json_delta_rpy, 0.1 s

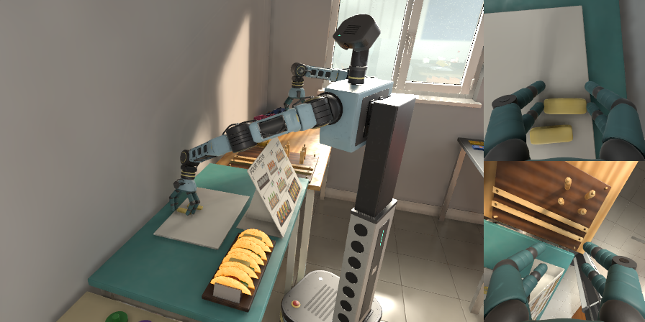R 455 -200 1147, 0 1 -100, -67 -74 0, 53, tips 19 -35 131, 19 35 131, -19 35 131, -19 -35 131. L 479 541 869, -13 35 -93, 94 34 0, 56, tips 19 37 131, 19 -35 131, -19 -40 131, -19 43 131. Base. Camera -494 1212 1629, 62 -66 -42, -72 -69 1

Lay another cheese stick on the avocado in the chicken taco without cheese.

{"left": {"position": {"x": -13.4, "y": 3.2, "z": 0.1}, "rotation": {"roll": 0.1, "pitch": -0.1, "yaw": 2.5}, "grip": 0.49}}
